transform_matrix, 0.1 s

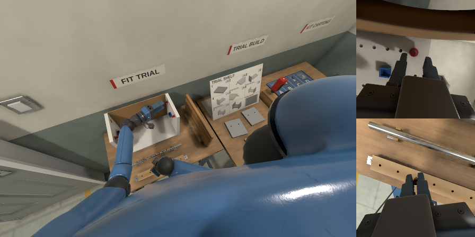R 285 21 72, 29 21 -94, 49 -87 -4, 11. L 571 -125 222, 30 -95 -7, -6 -9 99, 34. Base. Camera 92 -26 891, 46 -20 -87, -40 -92 0
right matrix: 0.824 0.489 0.287 0.285 0.445 -0.871 0.208 0.021 0.352 -0.043 -0.935 0.072; gripper: 0.011
left matrix: 0.953 -0.059 0.298 0.571 0.292 -0.091 -0.952 -0.125 0.084 0.994 -0.069 0.222; gripper: 0.034
base: 0.000 0.000 0.000

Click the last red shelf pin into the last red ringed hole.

right matrix: 0.839 0.465 0.282 0.297 0.394 -0.877 0.276 0.014 0.376 -0.121 -0.919 0.089; gripper: 0.000
left matrix: 0.960 -0.143 0.240 0.550 0.207 -0.211 -0.955 -0.112 0.187 0.967 -0.173 0.230
